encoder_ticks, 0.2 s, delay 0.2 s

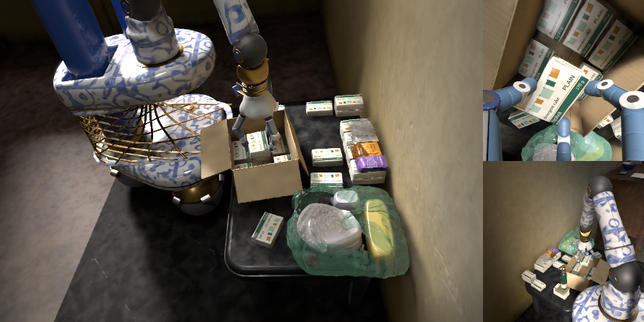R joints 38 40 -8 112 5 26 -55, 371 -320 133, 1 -7 -100, 99 11 0, 64, tips 0 -45 147, 32 19 146, -32 19 146. Torso joints 185. Base. Camera 414 -1022 777, -11 70 -71, 99 2 -13
2483,2498,1962,3319,2109,2339,1420,64,0,-45,147,32,19,146,-32,19,146,185,0,0,2048

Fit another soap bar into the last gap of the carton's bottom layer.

2497,2624,1981,3267,2116,2263,1421,49,0,-29,144,28,8,144,-28,9,144,185,0,0,2048
